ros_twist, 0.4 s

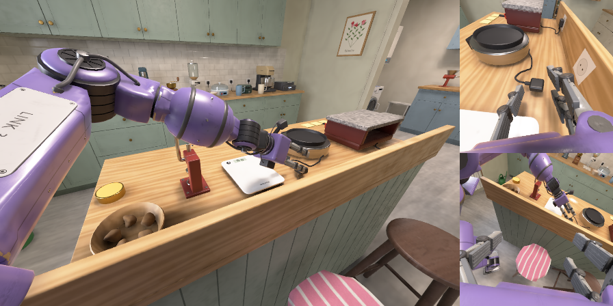R 327 -256 330, 41 66 -63, 87 -48 7, 128. L 766 -21 87, 61 -58 -54, -53 -81 26, 56. Head 19 29. Camera 214 30 391, 83 28 -48, 32 -95 0

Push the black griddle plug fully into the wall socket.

right_twist: {linear: {x: 0.000, y: 0.000, z: 0.000}, angular: {x: 0.00, y: 0.00, z: 0.00}}
right_gripper: {position: 0.128}
left_twist: {linear: {x: 0.020, y: -0.015, z: -0.023}, angular: {x: 0.00, y: 0.00, z: 0.00}}
left_gripper: {position: 0.056}
head: {pan: 0.00, tilt: 0.00}
